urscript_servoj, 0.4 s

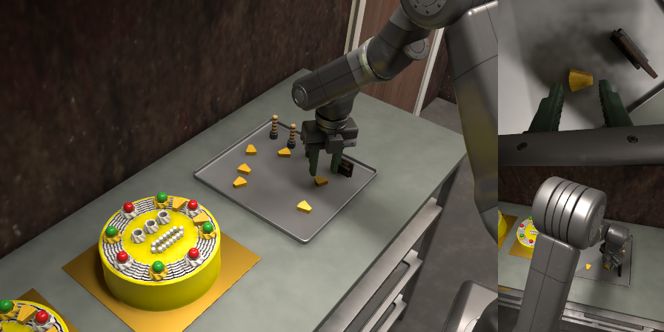R joints 23 49 84 0 47 25, 517 -262 48, 0 0 -100, -74 -67 0, 38. Torso joints 438. Base. Camera 206 617 813, 38 -67 -64, -85 -52 3
servoj([0.3960, 0.8622, 1.4654, -0.0016, 0.8117, 0.4421])
rq_move(167)
set_torso([0.438])
set_base([0.000, 0.000, 0.0000])

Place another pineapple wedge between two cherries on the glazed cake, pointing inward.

servoj([0.3959, 0.9114, 1.4672, -0.0010, 0.7639, 0.4420])
rq_move(190)
